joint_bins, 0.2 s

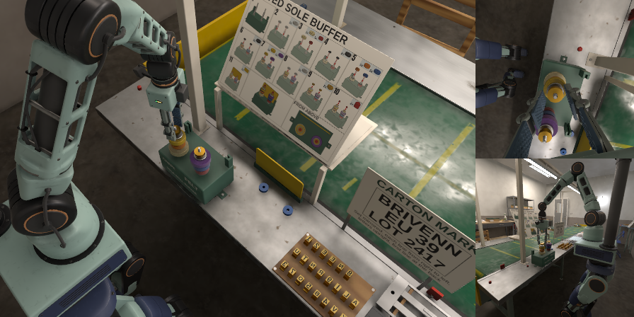R joints 20 24 43 125 -25 40 -79, 398 111 201, 0 1 -100, 88 48 0, 40. Torso joints 398. Base. Camera 36 -508 1060, 40 41 -82, 72 -70 0

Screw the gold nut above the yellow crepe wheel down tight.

144 135 147 128 113 133 57 74 128 128 128 128
